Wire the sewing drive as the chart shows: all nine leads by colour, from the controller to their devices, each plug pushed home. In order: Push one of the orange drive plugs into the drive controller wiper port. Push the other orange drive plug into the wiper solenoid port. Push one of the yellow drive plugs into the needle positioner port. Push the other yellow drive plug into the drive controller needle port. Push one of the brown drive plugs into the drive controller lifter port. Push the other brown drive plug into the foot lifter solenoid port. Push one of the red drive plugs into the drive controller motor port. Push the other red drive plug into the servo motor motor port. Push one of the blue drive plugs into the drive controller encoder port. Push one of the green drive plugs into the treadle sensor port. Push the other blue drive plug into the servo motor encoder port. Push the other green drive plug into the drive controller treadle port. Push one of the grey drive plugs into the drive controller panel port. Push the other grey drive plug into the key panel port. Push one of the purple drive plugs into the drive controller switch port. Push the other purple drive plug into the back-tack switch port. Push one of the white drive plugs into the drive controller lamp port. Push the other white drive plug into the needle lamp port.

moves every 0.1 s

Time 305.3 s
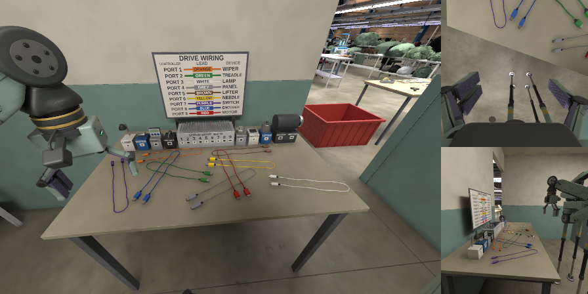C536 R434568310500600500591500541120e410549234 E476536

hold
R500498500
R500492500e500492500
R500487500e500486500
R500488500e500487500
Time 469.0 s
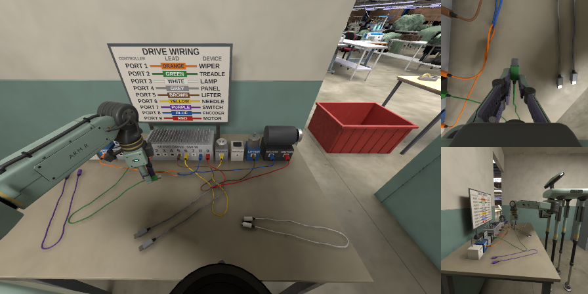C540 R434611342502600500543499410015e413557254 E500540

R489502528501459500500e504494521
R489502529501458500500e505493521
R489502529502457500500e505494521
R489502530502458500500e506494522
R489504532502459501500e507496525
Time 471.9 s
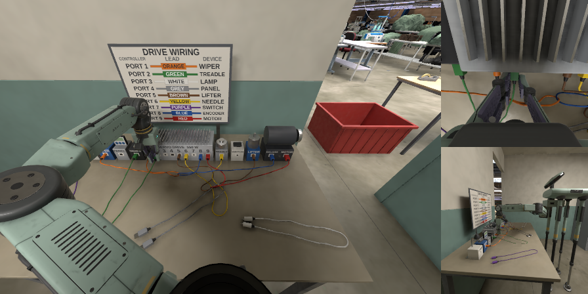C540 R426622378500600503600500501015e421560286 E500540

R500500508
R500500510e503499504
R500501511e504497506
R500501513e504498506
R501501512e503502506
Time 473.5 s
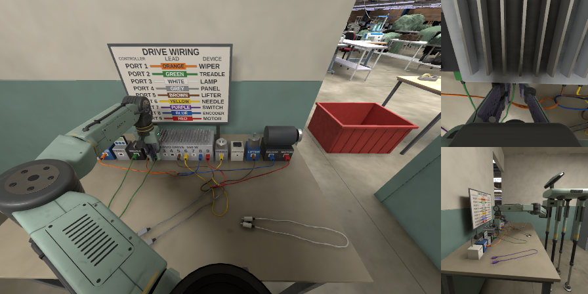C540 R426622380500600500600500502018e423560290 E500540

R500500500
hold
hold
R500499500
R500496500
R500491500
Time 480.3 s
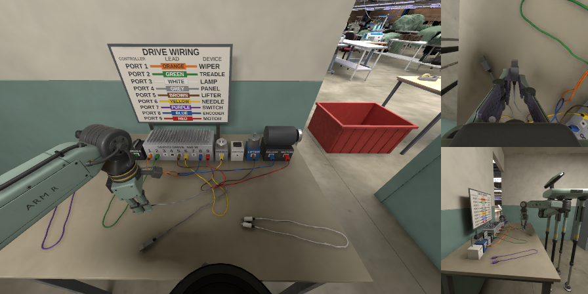C540 R440612315500600499470501595015e416554228 E500540

R502495539500540501500
R502500538501541501500
R502502538501541500500
R501502537501541501500e497511537
R501502536501540501500e500507535
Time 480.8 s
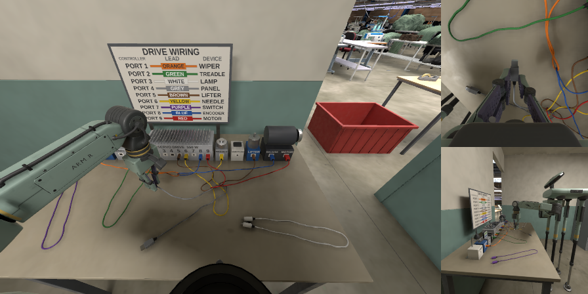C540 R441612337499600500550501587015e412560250 E500540

R502501536501541501500e501508534
R502501536501540501500e502509532
R502501537501540501500e504508533
R502503537501539500500e505509532
R502505538502539500500e507509533
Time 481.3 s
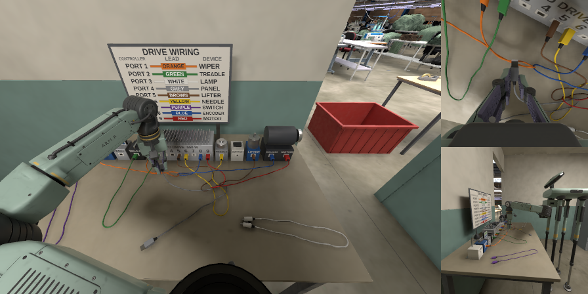C540 R442612355499600502593500537015e414564269 E500540

R501509539502537500500
R501516535501524500500
R500520528501511501500
R500518520501504501500
R500512514
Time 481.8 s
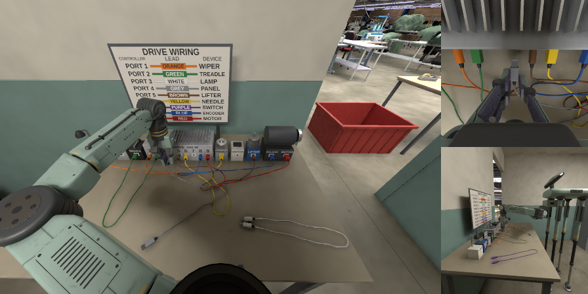C540 R443621372500600503600500499015e418571284 E500540

R500506508
R500503504
hold
hold
R500500500
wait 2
R500500501
R499499503500499500500
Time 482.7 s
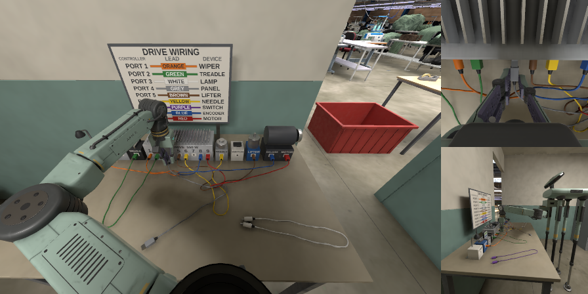C540 R443622374500600503600500499015e419572286 E500540

R499499504
R500499505
R500500505e502497503
R500500506e502498503
R500500506501500500500e502499504
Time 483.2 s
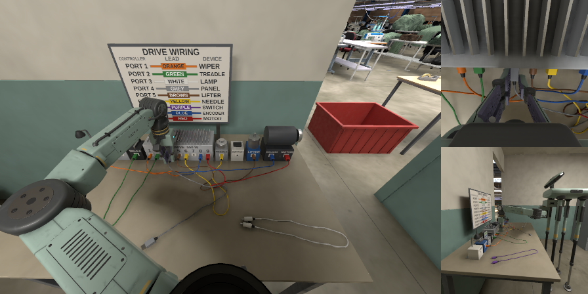C540 R442622377500600503600500500015e420571288 E500540

R501500506e502498503
R500500506e503499506
R500500507
R500501508
R500501509
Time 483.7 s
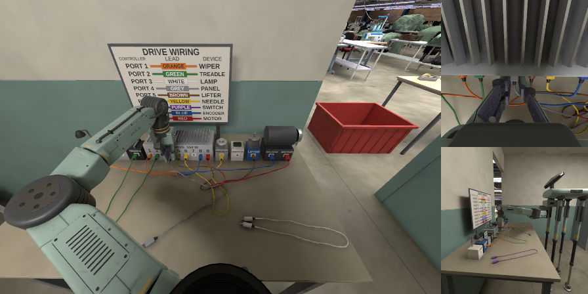C540 R443622379500600503600500500015e421571290 E500540

R500501510
R500501511
R500501513
R500501512
R500501514
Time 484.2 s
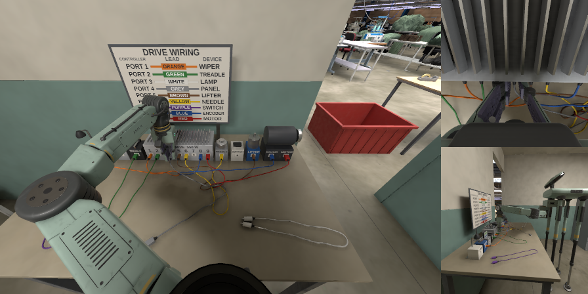C539 R442622381500600501600500500015e423571293 E500540

R500502501500500500500
hold
hold
hold
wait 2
R500501500
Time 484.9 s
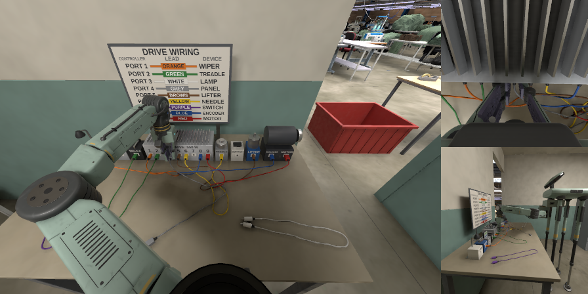C540 R442622380500600500600500501015e423571293 E500540

R500501499
hold
R500501498
hold
hold
R500501499499500500510
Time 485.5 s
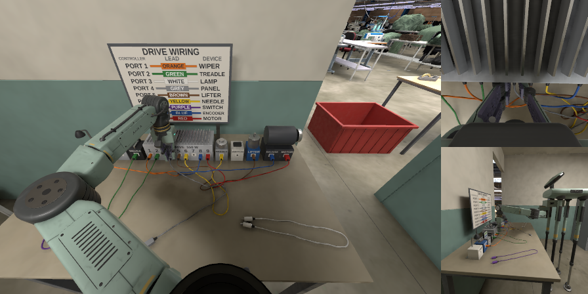C540 R442622380500600501600500501015e422571292 E500540

R500501500499500500507
hold
hold
R500498500
R500494500
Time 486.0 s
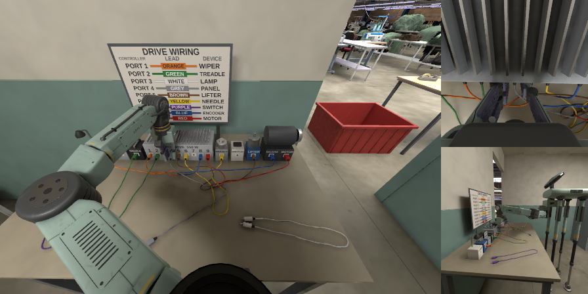C540 R443621380500600501600500501022e423571292 E500540

R500487499
R500481496
R499477489e497486491
R500476481
R500479468
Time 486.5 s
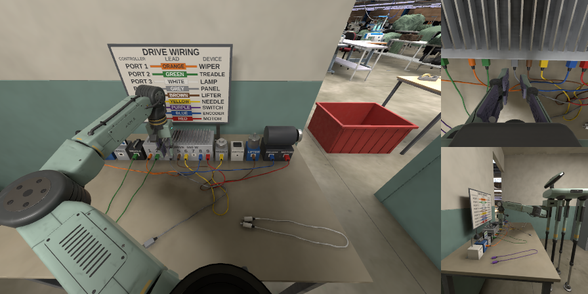C540 R442612376500600501600500501022e421566289 E500540

R499484458
R499488458e486494463
R500492466e490494469
R500496480
hold
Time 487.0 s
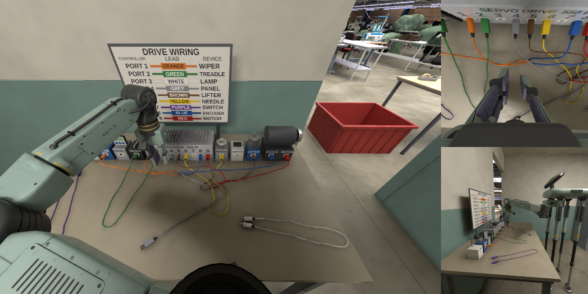C540 R442606358500600501600500501022e415563273 E500540

hold
hold
hold
B499502500
R500500500 B497507500
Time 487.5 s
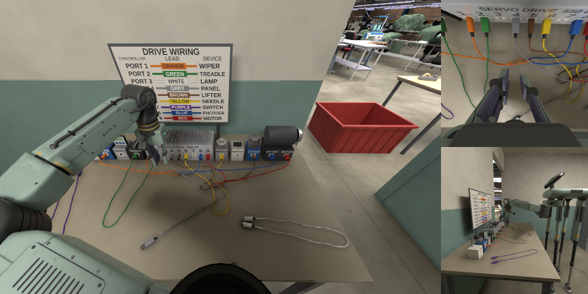C540 R442606358500600500600500501022e415563273 E500540

B495512500
B494517500
B493522500
B491526500
B489530500
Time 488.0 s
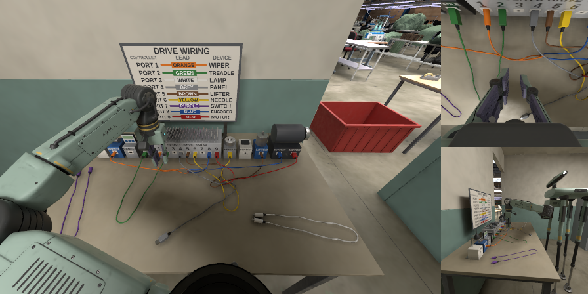C540 R442606358500600500600500501022e417563274 E500540

B488533500
B487536500
B486539500
B486540500
B485542500
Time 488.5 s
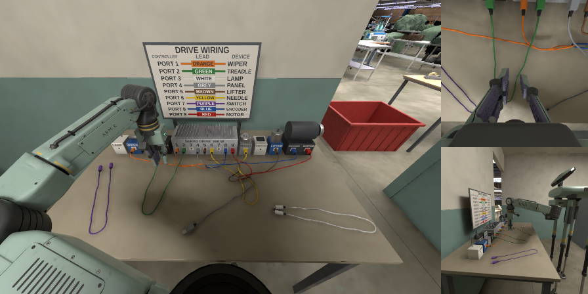C540 R442606358500600500600500501022e417563274 E500540

B485543500
B484544500
B484544500
B485543500
B486541500
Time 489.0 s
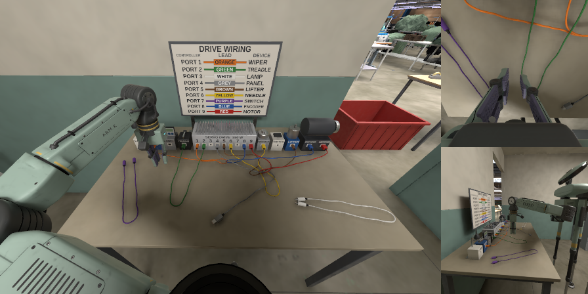C540 R442606358500600500600500501022e416563273 E500540

B486539500
B486538500
B488535500
B489531500
B490527500
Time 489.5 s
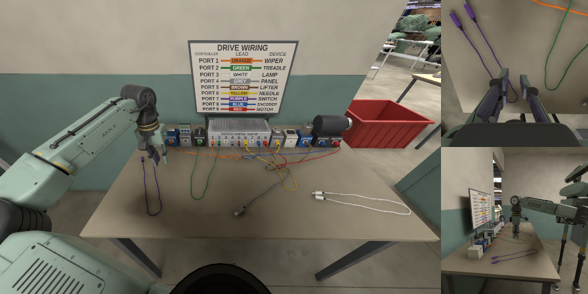C540 R442606358500600500600500501022e417563274 E500540

B492523500
B494519500
B495514500
B496509500
hold
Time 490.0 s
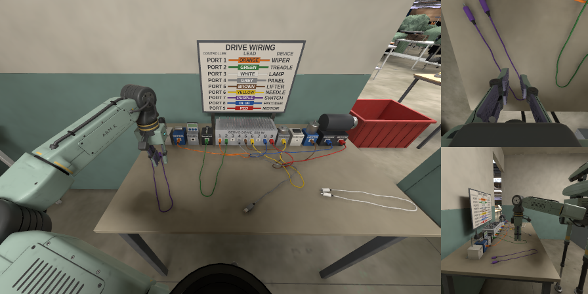C540 R442606358500600500600500501022e416563274 E500540

hold
hold
hold
hold
R504500498500506500534
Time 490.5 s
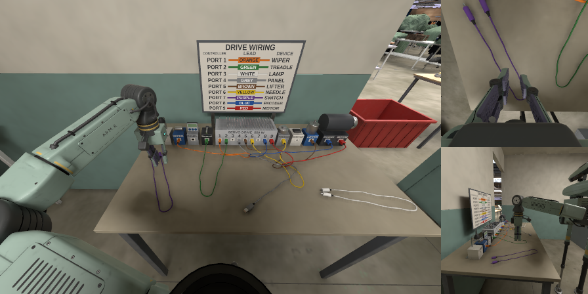C540 R442606358500600500600500500022e415563273 E500540

R510501497500514500500e500500500
R516501495500523500500e501490496
R520501492500530500500e501490496
R525502490500536500500e500500500
R527502490500540500500e500506504
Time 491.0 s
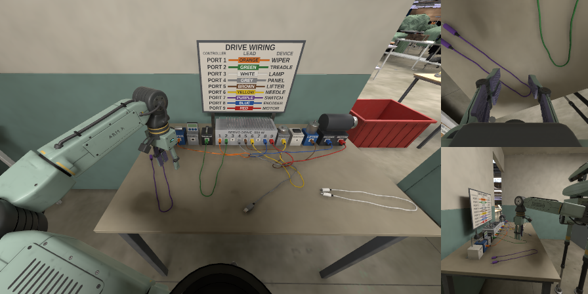C540 R453607354500600501587500450056e416561273 E500540

R528502490500542500500e500509506
R529502489499543500500e501504506
R529502489499542500500e503492504
R529502490500541500500e503493504
R529502489500541499500e502504508
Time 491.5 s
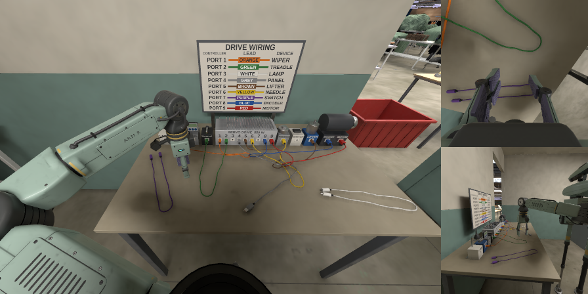C540 R468607348500600501526501403056e416561275 E500540

R529502489499542499500e502508511
R528502490500542500500e503509513
R529502490500543500500e504498510
R529502490500542500500e505492509
R528502489500542500500e506497512
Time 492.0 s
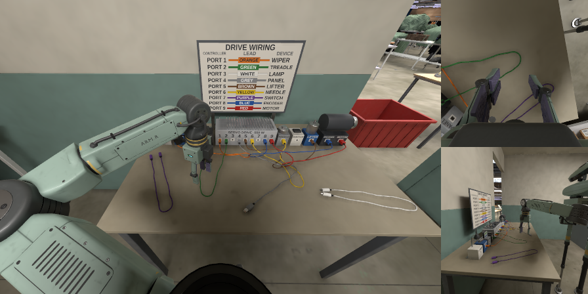C540 R484609343500600500449500414056e418562281 E500540

R529503489499542500500e505507516
R528502490499541500500e506509518
R528502490500542500500e508508519
R528502489500542500500e508495514
R529502489500542499500e511492515
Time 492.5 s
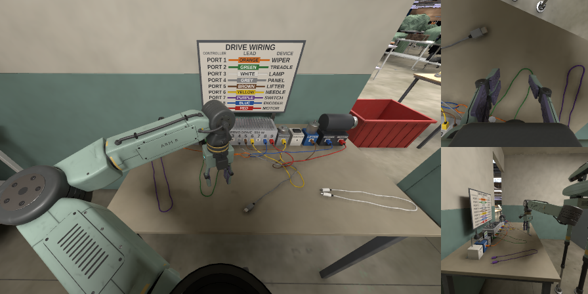C540 R499610337499600500403499474056e422563290 E500540

R528502489500541500500e511502519
R529502489500543500500e512510523
R529502490499542500500e513510524
R530504489499542499500e517510525
R531506489500539499500e518511525
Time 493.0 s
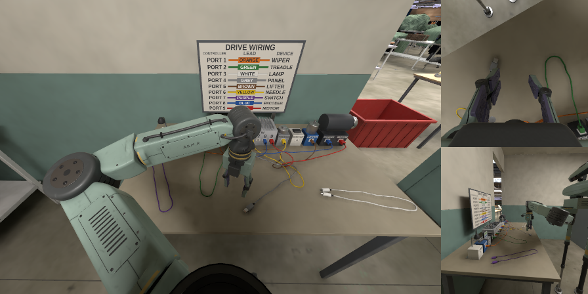C540 R515611331500600500413500550056e430566302 E500540

R532511488500532500500e520510526
R531516488500524500500e521508524
R524516491500514500500
R516512494500505499500
R510508496500501499500
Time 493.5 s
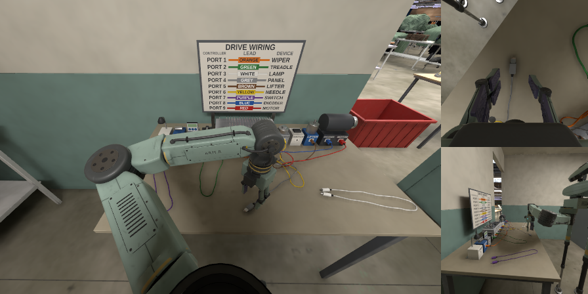C540 R528618326500600500433500574056e439570313 E500540

R505505498
hold
R501500500
hold
R500500500
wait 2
R501505501499502501474
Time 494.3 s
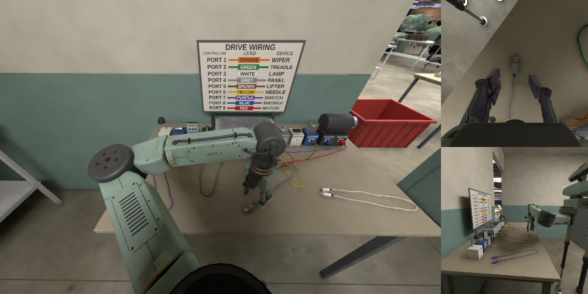C540 R529619326500600500433500574056e440571314 E500540

R501510501498504502500
R502517502498505502500
R502520502499504501500e502507503
R501520501
R500515500500501501500
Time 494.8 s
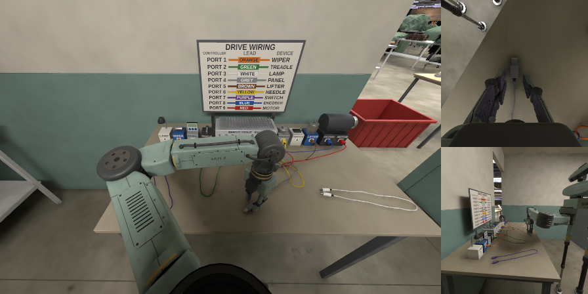C540 R529627326498600498437500578033e442574316 E500540

R500509499
R500505500
hold
hold
hold
R500500500500500500470
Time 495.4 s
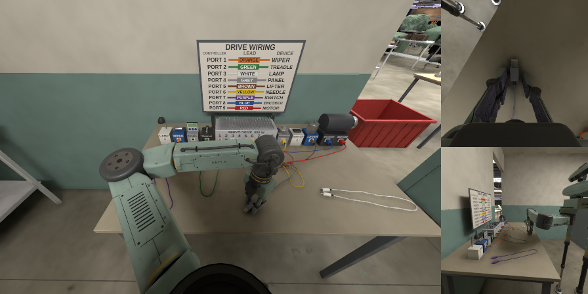C540 R529630327497600498438500578030e442575316 E500540

hold
hold
hold
hold
hold
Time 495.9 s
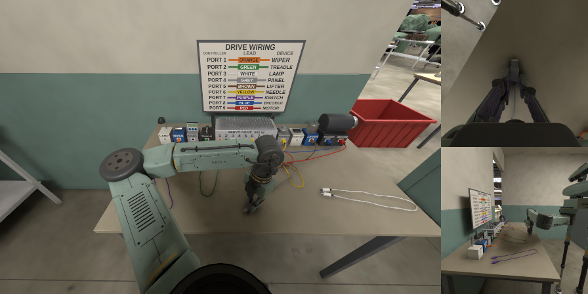C540 R529630327497600498438500578015e442575316 E500540

hold
hold
hold
hold
hold
hold
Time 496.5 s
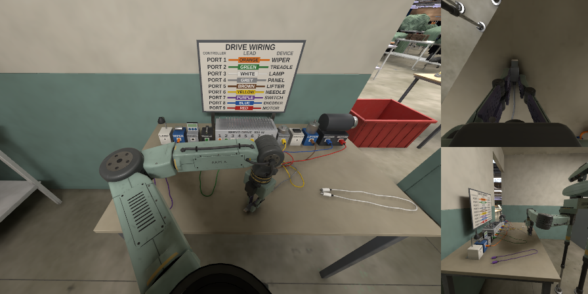C540 R529630327497600498438500578015e442575316 E500540

R500491500501500499500
R499481501501500498500
R493470506501500498500
R487463513501498498500e490485489
R480463520501489499500e487480485
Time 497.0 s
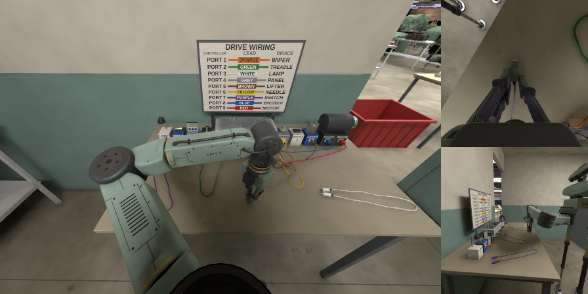C540 R527619329500600500437500578015e439571313 E500540

R476469524500478500500
R475481524500468500500
R478492521500462500500e490488486
R480498519500459501500e491487487
R481499518500459501500e492488488
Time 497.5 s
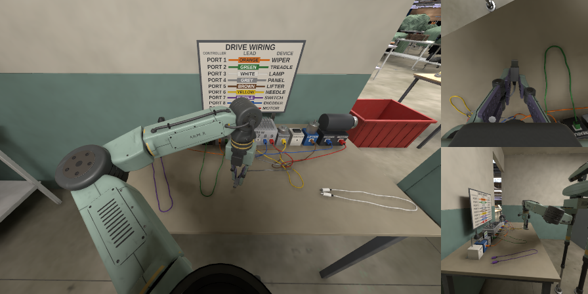C540 R516609340501600499407501537015e433564305 E500540

R481500518501459500500e493489488
R481500518501459500500e494490489
R481500517500458500500e496491491
R481500518500458500500e497490492
R482500518500459501500e498491494
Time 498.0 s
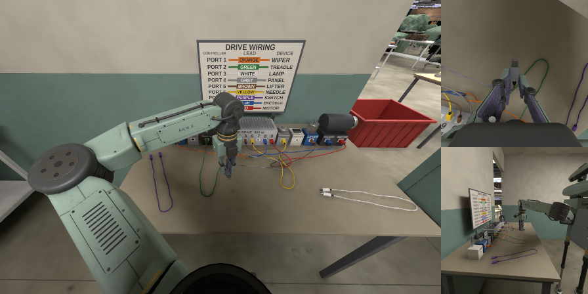C540 R504609350501600500411500454015e430559300 E500540

R482500517500459501500e499490494
R481500517500459500500e498491493
R481499517501459500500e499490494
R482500518501459501500e500491496
R482500518500459501500e502491498
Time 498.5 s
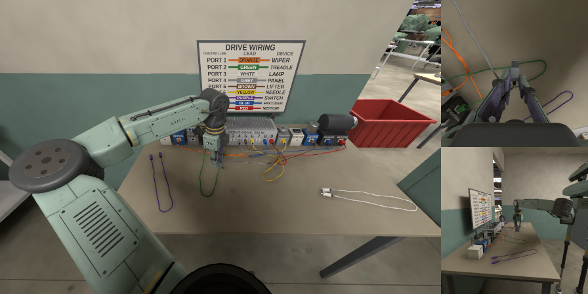C540 R495610360500600500467500406015e430554297 E500540

R481500518500458500500e502491497
R482499517500459500500e502491497
R483500516500461500500e503491499
R484500516501464501500e501500502
R486500513501470501500e498511504
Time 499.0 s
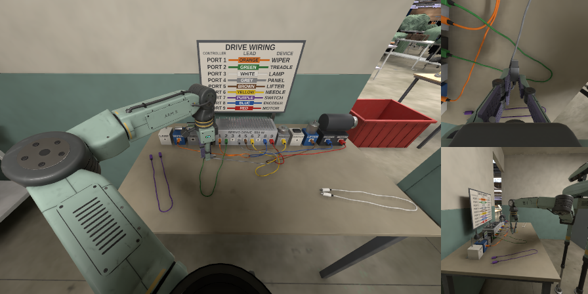C540 R485609369500600500540500408015e431551297 E500540

R489500510500477500500e499508503
R493500507500484500500
R496500503500491501500
R498500501500496501500
hold
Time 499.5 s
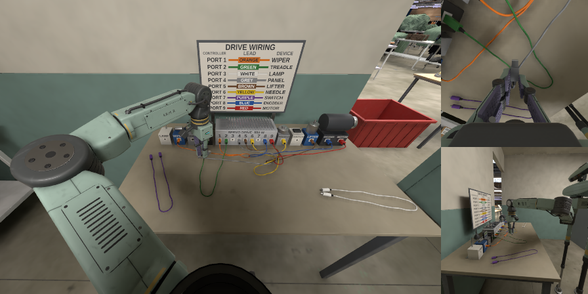C540 R481609372500600500563500422015e431552298 E500540

hold
hold
R496500505501495499500
R491501511501488499500
R485502518500479499500
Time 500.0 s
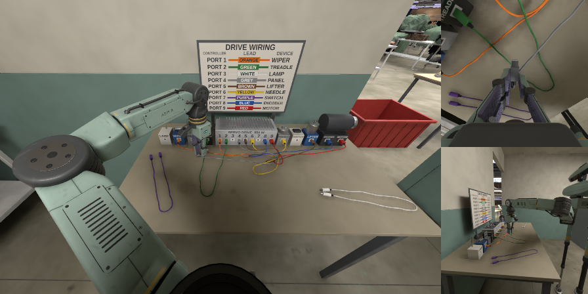C540 R479610375501600500572500430015e431553298 E500540

R481503523501473500500e506499508
R476504528502468500500e507498508
R474504532502465500500e508501510
R474508534502464500500e510506515
R477513536502467500500e513507518
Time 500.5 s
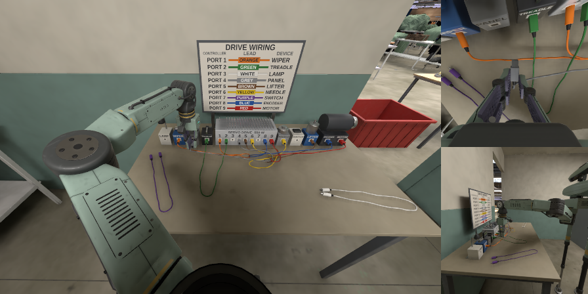C540 R466613392501600502599499485015e435554304 E500540

R485518532502479500500
R494521526501491501500
R499519519501497501500
R500513514
R500506508
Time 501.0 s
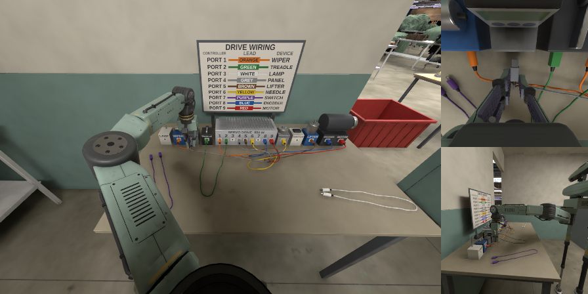C540 R463622403500600503600500500015e441561313 E500540

R500503504
R500501502
hold
hold
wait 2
R499500501
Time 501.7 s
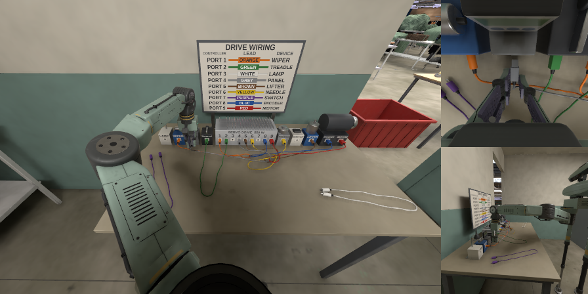C540 R463622404500600504600500499015e442561313 E500540

R499500503500498500500
R499500504
R499500505
R500500506
R500500506
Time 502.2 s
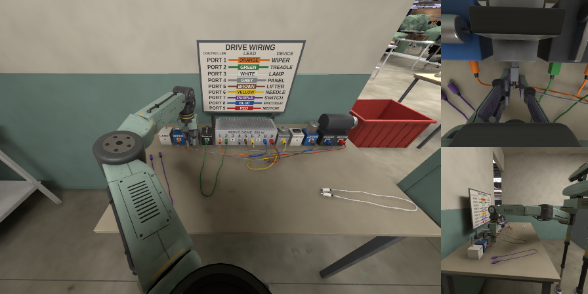C540 R463622406500600504600500501015e444562315 E500540

R500500505
R500500506
R500500506
R500500507
R500500509
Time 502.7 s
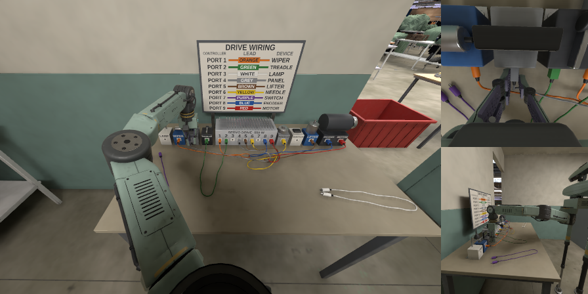C540 R463622409500600502600500501015e447563318 E500540

R501500509
R501500511
R501500512
R500500514
R501500514
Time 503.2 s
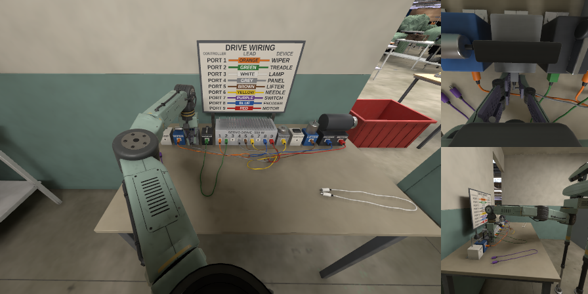C540 R463622410500600500600500501015e450564321 E500540

R501500514
R500501500500500500500
hold
hold
hold
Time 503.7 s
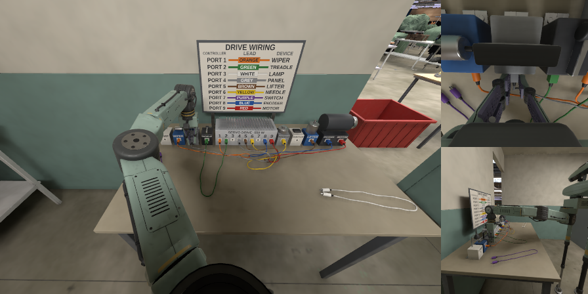C540 R463622410500600500600500501015e450564321 E500540

hold
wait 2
R500500497
hold
hold
R500500498499501500510
